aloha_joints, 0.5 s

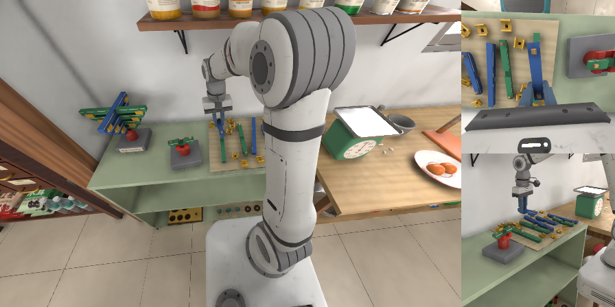R joints -16 16 103 -1 61 10, 529 136 164, 1 -1 -100, -12 99 -1, 19. Torso joints 385. Base. Camera -1 142 610, 62 -7 -78, -11 -99 0
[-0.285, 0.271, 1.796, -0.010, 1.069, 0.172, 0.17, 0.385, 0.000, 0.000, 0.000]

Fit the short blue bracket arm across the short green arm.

[-0.524, 0.356, 1.663, -0.001, 1.111, 0.392, 0.00, 0.385, 0.000, 0.000, 0.000]
